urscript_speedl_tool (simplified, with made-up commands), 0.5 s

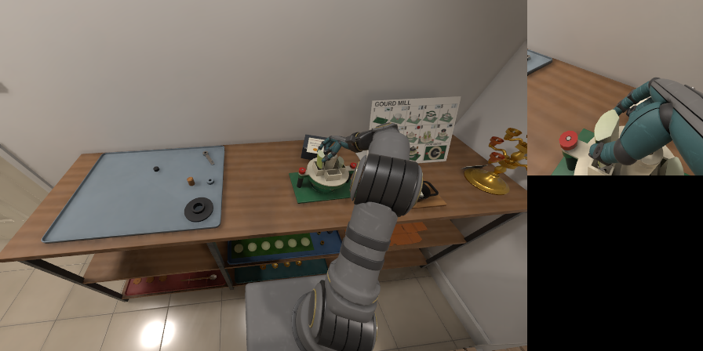R 217 474 548, -58 81 -8, -14 0 99, 27, tips 13 13 105, 13 66 105, 6 37 55. Base. Head -6 47. Camera 661, 0 73 68, 100 0 0

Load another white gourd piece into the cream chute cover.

speedl(in_tool([-0.007, 0.002, 0.011, 0.00, 0.00, 0.00]), a=5)
rq_move(220)
set_thumb([0.000, 0.000, 0.000])
set_index([0.000, 0.000, 0.000])
set_middle([0.000, 0.000, 0.000])
set_base([0.000, 0.000, 0.000])
set_head([0.00, 0.00])
